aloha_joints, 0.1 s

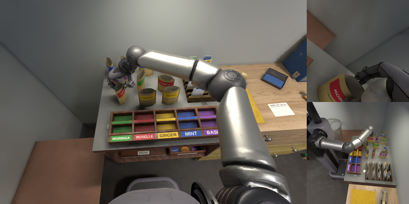R joints 89 18 86 78 -80 -50 -17, 529 121 101, 0 0 -100, 28 96 0, 32, tips 13 17 105, 20 61 106, 5 61 105, -8 34 56. Torso joints 790. Base. Head -4 57. Camera 121 -6 590, 54 -4 -84, -7 -100 0
[1.558, 0.307, 1.505, 1.367, -1.393, -0.873, -0.301, 0.39, 0.013, 0.017, 0.105, 0.020, 0.061, 0.106, 0.005, 0.061, 0.105, -0.008, 0.034, 0.056, 0.790, 0.000, 0.000, 0.000, -0.070, 0.994]

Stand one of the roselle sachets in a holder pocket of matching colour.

[1.559, 0.307, 1.505, 1.367, -1.393, -0.873, -0.301, 0.17, 0.013, 0.021, 0.105, 0.020, 0.055, 0.106, 0.005, 0.056, 0.105, -0.008, 0.034, 0.055, 0.790, 0.000, 0.000, 0.000, -0.070, 0.994]
